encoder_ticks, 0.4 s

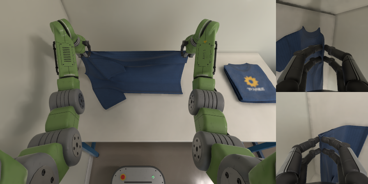R joints 9 33 36 48 153 102 -40, 762 -284 257, 53 0 -85, -85 -1 -53, 2, tips 18 -12 146, 18 6 143, -18 7 143, -18 -9 145. L joints 12 36 29 52 154 104 -43, 760 313 257, 53 0 -85, 85 0 53, 0, tips 18 10 145, 18 -6 144, -18 -6 144, -18 9 145. Torso joints 749. Base. Head 0 56. Camera 108 0 784, 56 0 -83, 0 -100 0
2152,2425,2452,2595,3793,3212,1587,2,18,-12,146,18,6,143,-18,7,143,-18,-9,145,2185,2462,2377,2645,3797,3234,1557,0,18,10,145,18,-6,144,-18,-6,144,-18,9,145,749,0,0,2048,2049,2681

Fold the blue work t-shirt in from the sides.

2153,2428,2449,2593,3795,3208,1589,0,18,13,132,18,-22,126,-18,-20,126,-18,21,125,2184,2463,2376,2644,3797,3231,1558,0,18,-11,133,18,22,126,-18,21,126,-18,-23,125,749,0,0,2048,2047,2681
